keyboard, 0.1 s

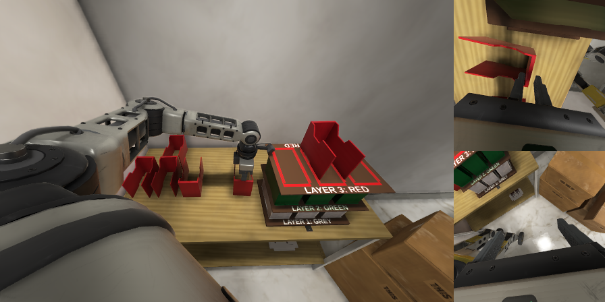R 424 231 -127, 11 92 37, 96 0 -29, 110. L 69 486 379, 0 100 0, -8 0 -100, 20. Base. Head 38 43. Camera 636, 0 68 73, 100 0 0

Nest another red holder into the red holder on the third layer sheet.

L> d1 f10 s1
